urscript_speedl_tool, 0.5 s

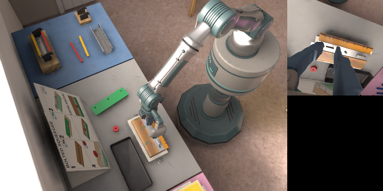R 39 1183 486, 2 100 -4, 46 -4 -89, 34. Base. Camera 2111, 1 88 47, 100 -1 0

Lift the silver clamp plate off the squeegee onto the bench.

speedl(in_tool([0.001, 0.001, 0.006, 0.00, 0.00, 0.00]), a=5)
rq_move(159)
set_base([0.000, 0.000, 0.000])
